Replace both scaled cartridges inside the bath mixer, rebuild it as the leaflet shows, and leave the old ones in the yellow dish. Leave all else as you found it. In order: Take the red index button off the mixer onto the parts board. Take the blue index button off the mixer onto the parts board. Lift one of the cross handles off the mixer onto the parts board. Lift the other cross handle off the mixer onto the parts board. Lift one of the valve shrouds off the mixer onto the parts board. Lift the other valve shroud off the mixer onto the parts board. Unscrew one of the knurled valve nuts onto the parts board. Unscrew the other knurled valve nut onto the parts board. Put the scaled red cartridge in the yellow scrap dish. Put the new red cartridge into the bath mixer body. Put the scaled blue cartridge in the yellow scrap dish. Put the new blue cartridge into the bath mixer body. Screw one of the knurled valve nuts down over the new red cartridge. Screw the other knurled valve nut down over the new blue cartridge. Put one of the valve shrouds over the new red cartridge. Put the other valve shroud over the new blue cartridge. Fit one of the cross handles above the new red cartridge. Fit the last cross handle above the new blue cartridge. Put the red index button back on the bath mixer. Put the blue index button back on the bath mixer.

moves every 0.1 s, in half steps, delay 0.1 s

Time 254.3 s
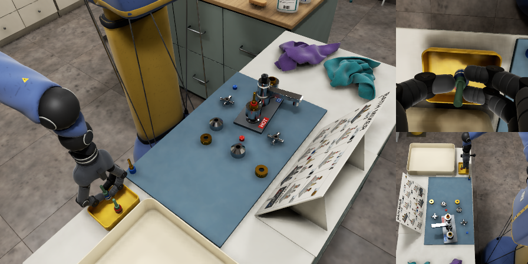C548 R419706377500600500563500577009t500480659i515512661m485512661e328571412

R500500504
R500506504
R500508504
R500508504
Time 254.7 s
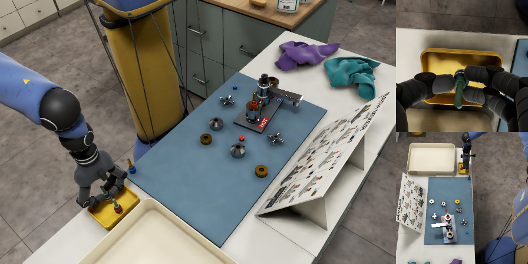C548 R419707377500600500563500578009t500480659i515512661m485512661e328571412

R500506504
R500506502
R500508502
R498508502
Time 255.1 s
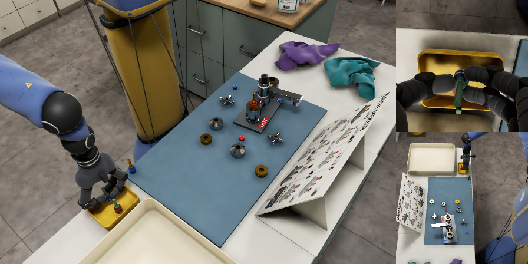C548 R419710377500600500563500578009t500480659i515512661m485512661e329572412

R498508504
R500508504
R500508504
R500506502
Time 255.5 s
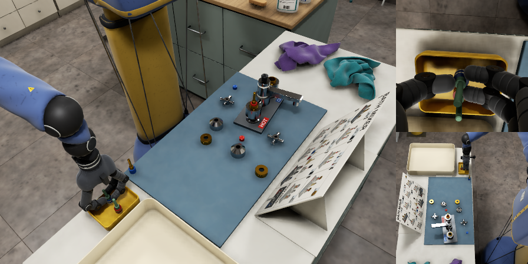C548 R419712377500600500563500578009t500480659i515512661m485512661e330573411

R500506502
R500506504
R500506504
R500504504
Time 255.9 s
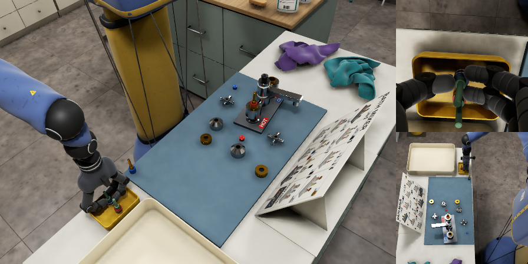C548 R419714377500600500563500578009t500480659i515512661m485512661e330573411

R500502502
R500502502
R500502504
R500502504
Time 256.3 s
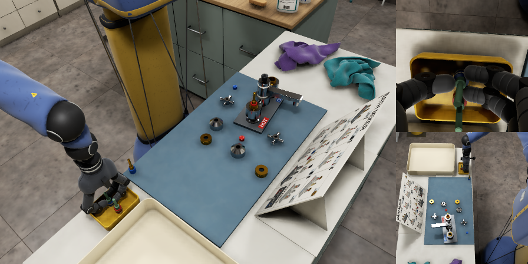C548 R419716377500600500563500578009t500480659i515512661m485512661e331574411

R500502502
R500496502
hold
Rt500506497i500496498m500496498
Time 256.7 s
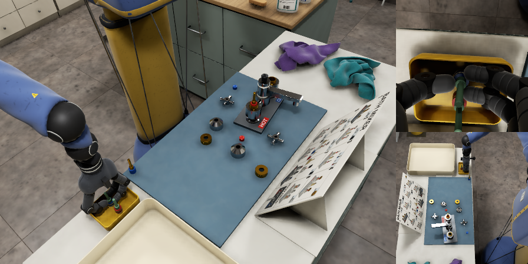C548 R419716377500600500563500578009t500480659i515512661m485512661e331574411

hold
hold
hold
Rt500504498i500497499m500497499
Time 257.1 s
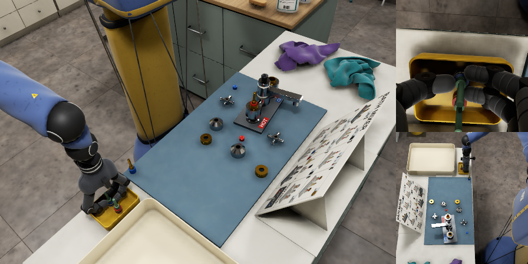C548 R419716377500600500563500578009t500480659i515512661m485512661e331574411

Rt500501500i500499500m500499500
Rt500499500i500501500m500501500
Rt500497500i500503500m500503500
Rt500495500i500504500m500504500
